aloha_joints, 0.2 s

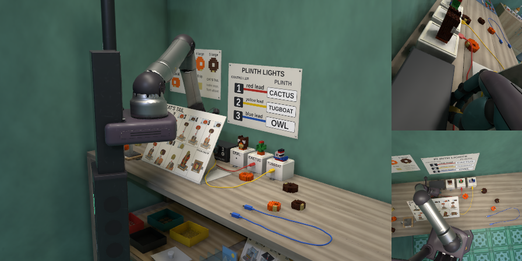R joints -51 66 2 82 142 -62 -19, 422 294 47, 10 0 -100, 18 -98 1, 6, tips 13 34 124, 25 53 126, 6 57 125, -10 43 56, -22 42 51. Torso joints 792. Base. Camera -212 -1426 602, 29 93 -24, 95 -30 0
[-0.890, 1.154, 0.040, 1.437, 2.483, -1.077, -0.332, 0.07, 0.013, 0.034, 0.124, 0.025, 0.053, 0.126, 0.006, 0.057, 0.125, -0.010, 0.043, 0.056, -0.022, 0.042, 0.051, 0.792, 0.000, 0.000, 0.000]

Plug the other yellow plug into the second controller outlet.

[-0.884, 1.160, 0.042, 1.417, 2.483, -1.084, -0.341, 0.00, 0.024, 0.075, 0.102, 0.018, 0.031, 0.115, 0.005, 0.038, 0.114, -0.010, 0.042, 0.056, -0.021, 0.041, 0.052, 0.792, 0.000, 0.000, 0.000]
